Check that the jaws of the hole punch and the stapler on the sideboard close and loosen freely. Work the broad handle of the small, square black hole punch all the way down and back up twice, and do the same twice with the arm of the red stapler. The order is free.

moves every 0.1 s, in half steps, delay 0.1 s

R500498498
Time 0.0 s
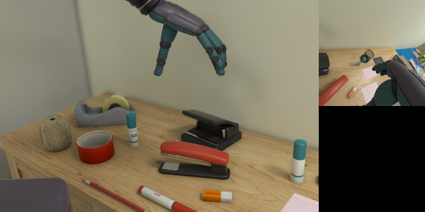C523 R508548412500600500600500496096t515488623i521606624m504606625r487607622l472604602e437464340

Rt507504501i500503499m500501500
Rt537527501i501509496m500509499r500504499
Rt557557487i503525486m500522495r499513495l497504497
Rt548581466i505530479m500538483r497528485l494509493
R497500497t508585454i504527478m500534480r496530480l490516486
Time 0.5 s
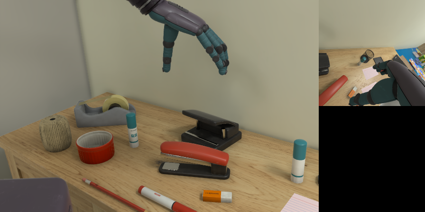C523 R508548412500600500600500496087t554514623i522616620m504618624r487612620l471605602e437464340

Rt485559465i503515485m501520484l491516485
Rt480529482i501505495m501508492r498509492l495507493
Rt489509496i499500500m500501499l498502497
Rt496494506i493476518m499480515r500489509l499498501
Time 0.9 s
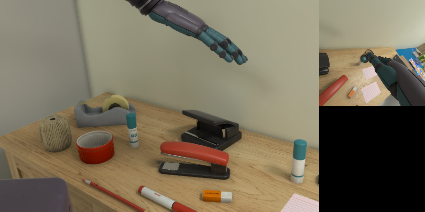C523 R508548412500600500600500496031t562600576i526640602m505651604r483642600l462620589e437464340

R500498498t493478512i491442526m499425519r502448521l502477512
Rt482465510i493422518m501400483r506409498l510438506
Rt467459499i498441505m503423454r507417458l515426475
Rt465456495i501467497m502469456r504455451l511452456
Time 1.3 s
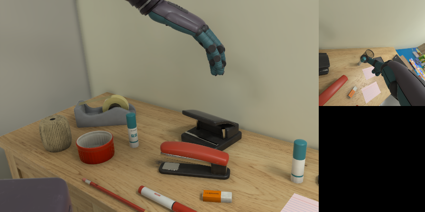C523 R508548412500600500600500496000t557589586i516583629m504574619r487584619l466587605e437464340

Rt469458495i500488498m501495480r502490471l507485468
Rt472459492i499493498r500499492l503499487
Rt474459490r500500495l501500495
R491508504501498496500t474459490i499494498
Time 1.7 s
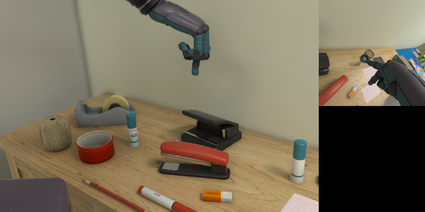C523 R508548412500600500600500496000t552587591i515560628m506544575r490540570l478538563e437464340

R479520515504498489500t486455484i498497499
R468550523506496480500t489469495i498498499r500500499
R461582527508494470500t493487500
R462606523511492465500t494489500
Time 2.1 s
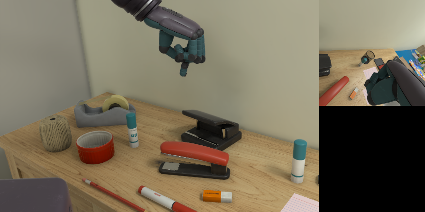C523 R506551414505600501600495497000t531555582i518541622m506544575r490540567l478538560e436464341

R465618518510490463500t494489501i496511503
R474608512511490467500i495511504
R481588508509492474500t495492500i495512504
R489558505508494482500t495491501i495513502
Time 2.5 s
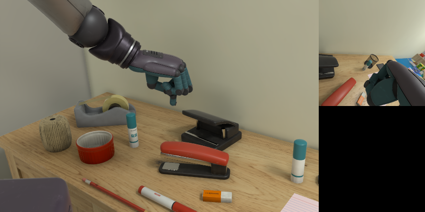C523 R501569418525597507597475501000t531553581i519538621m506544575r490540566l478538560e436467352

Ri495514501
Rt495492501i495513501
Rt497495501i496505500
Rt497497500i497501500
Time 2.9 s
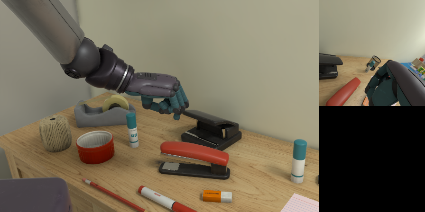C523 R500577419533594511594467502000t527545582i517550622m506544575r490540566l478538560e436469359

Rt497499499
Ri497500499
Rt498501499
R499498496t499501499
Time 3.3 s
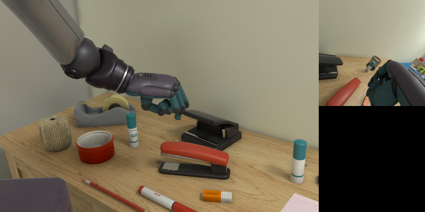C523 R500577419533594511594467502000t523542582i517552622m506544575r490540566l478538560e436469359

R499498494t499501499
hold
hold
hold
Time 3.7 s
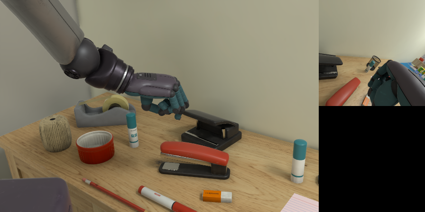C523 R500577419533594511594467502000t522543581i517552622m506544575r490540566l478538560e436469359

R498506509
R494516522
R490532539
R488546548
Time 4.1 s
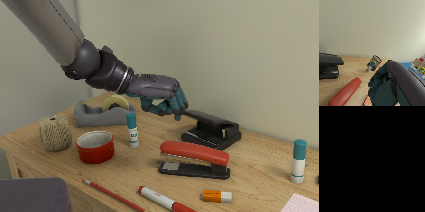C523 R500578421533594511594467502000t522543581i517552622m506544575r490540566l478538560e436469360

R488560548
R489568541t499501499
R492568528500500500500
R494564518
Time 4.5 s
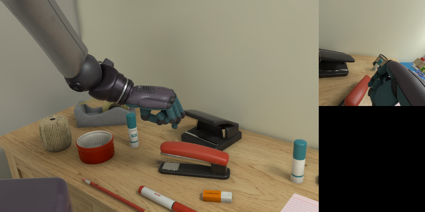C523 R498588429533594511594467502000t521544581i517552622m506544575r490540566l478538560e436475372

R495556507
R497550503
R496548499e491532541
R494548499
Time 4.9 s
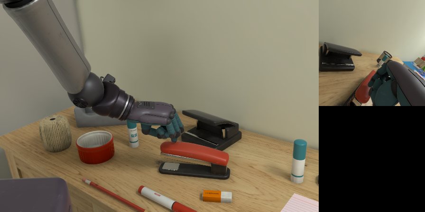C523 R497598431533594510594467502000t521544580i517552622m506544575r490540566l478538560e437482382

R492548500i497500500
R494548499
R496538499i497500500
R495530497498500502500i497500501
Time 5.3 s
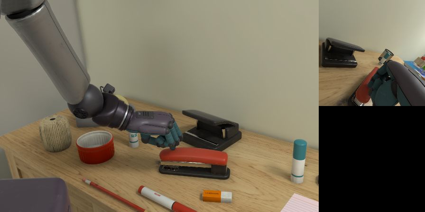C523 R496603431534593511594466502000t521544580i517551620m506544575r490540566l478538560e435486387

Ri497497500
R498528498i498494499
Ri498491497
Ri500489497
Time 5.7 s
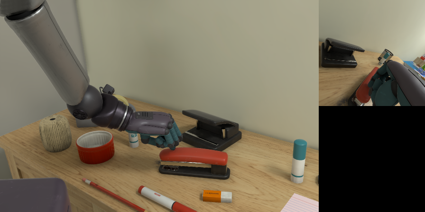C523 R496603431535593511594465501000t521544580i517551620m506544575r490540566l478538560e435486388

R497520497i501489496
R497506497
R502486498i499495498
R505458497i498495499
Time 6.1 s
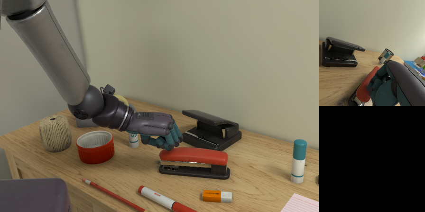C523 R496603431534594511594466502000t521544580i519541616m506544575r490540566l478538560e435486387

R505450495i498495500
R503452495i498501503
R501472496i499503503
R501496496i497508507
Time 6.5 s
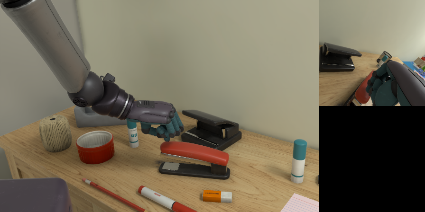C523 R497596431533594510594467502000t521544580i520538618m506544575r490540566l478538560e436482381

R497524497i498506504
R496548499
R492558502i499502500
R492562500i499505502
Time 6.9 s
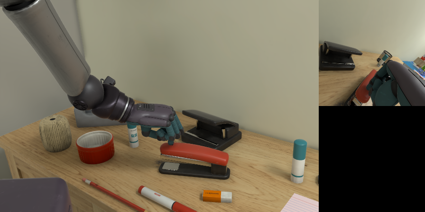C523 R497599431533594510594467502000t521544580i518543622m506544575r490540566l478538560e436483383

R494554499i499504503
R498540498i499507504
Ri499506503
hold
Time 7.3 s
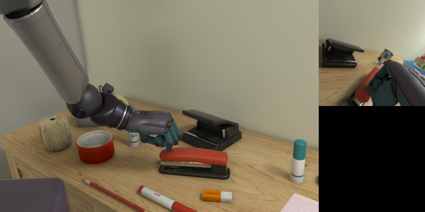C523 R496602431534593512594465501000t521544580i518543623m506544575r490540566l478538560e435486387

Ri499507502
R504502501500500500500
hold
Ri499507503
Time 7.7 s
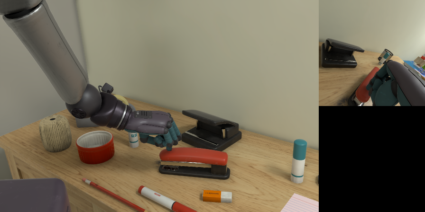C523 R496602431534593512594466501000t521544580i518544623m506544575r490540566l478538560e435486387

Ri498509503
Ri499507503
Ri498509502
hold
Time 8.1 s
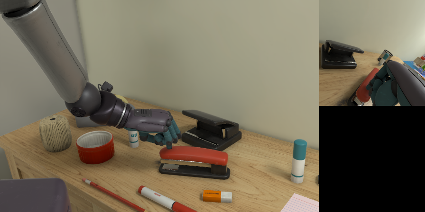C523 R496601431535593512594465501000t521544580i518545623m506544575r490540566l478538560e435485386

R510496500498500502500
R516480499497498505500
R516458499497498507500i498511503
R512444497i498509502
R511426502498496502500i498509502
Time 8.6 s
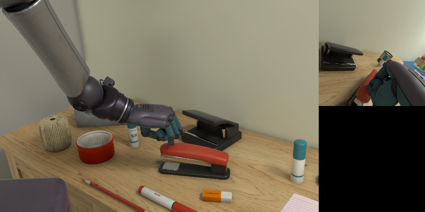C523 R497598432533594511594467502000t521544580i517546624m506544575r490540566l478538560e436483383

R512408510500490500500i500501500
R527404529500484500500i500499500
R546408549500480500500i500499500
R559432565500480500500
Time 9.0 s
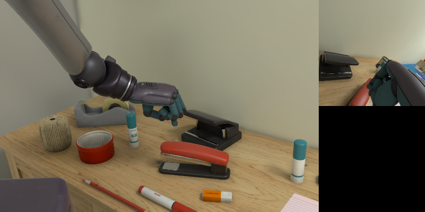C523 R499584434531594512594468507000t521544580i517548624m506544575r490540566l478538560e437475372

R562458570502482500500
R554484562502486500500
R543500548502490500500
R527504529
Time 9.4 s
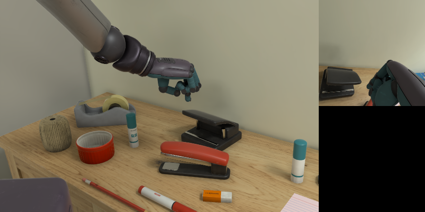C523 R509576445529594515593468517000t521544580i517548624m506544575r490540566l478538560e441475372

R511504514500496498500
R503500503
hold
hold
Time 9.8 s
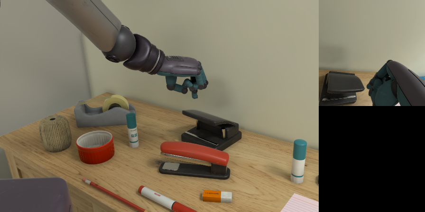C523 R513577449529594516593468519000t521544580i517548624m506544575r490540566l478538560e443477374

R504506507
R508512519
R514524534
R518534543
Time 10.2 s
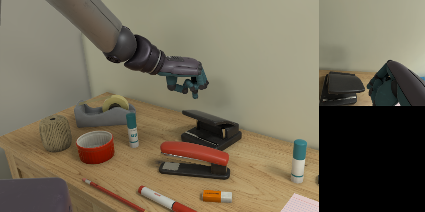C523 R513577450530594516593468520000t521544580i517548624m506544575r490540566l478538560e443478376

R518546543
R517554539
R512556528
R508554517502500500500
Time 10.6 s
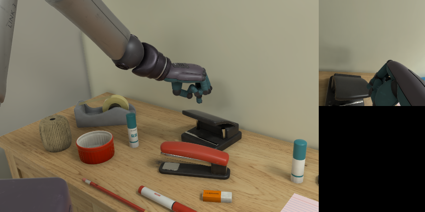C523 R517584458530594516593468520000t521544580i517548624m506544575r490540566l478538560e446485384

R501550506
R498546498
R492548493
R490550490
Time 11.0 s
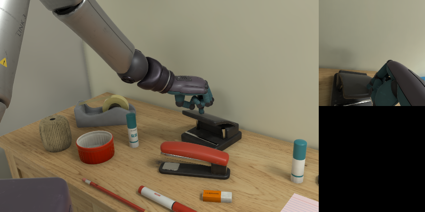C523 R518593460530594516593468519000t521544580i517548624m506544575r490540566l478538560e446490390

R489556488
R490556492
R495546495
R495536497
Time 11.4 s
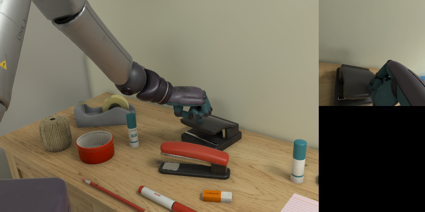C523 R516599459531594517592466519000t521544580i517546624m506544575r490540566l478538560e445494393

Ri500502501
hold
hold
hold
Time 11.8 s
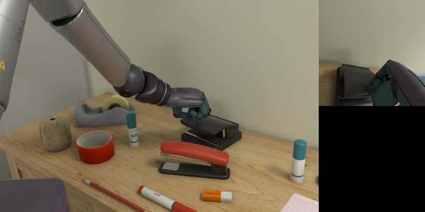C523 R516599459532593517592465519000t521544580i517549625m506544575r490540566l478538560e445494394

R502522500
R504504501
R510478506
R512452510i500499500
R510450508
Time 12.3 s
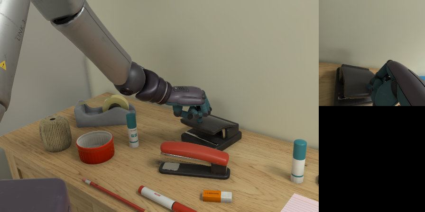C523 R516598459531594517592466519000t521544580i517548625m506544575r490540566l478538560e445493392

R506460501
R502482498
R499508496
R494540493
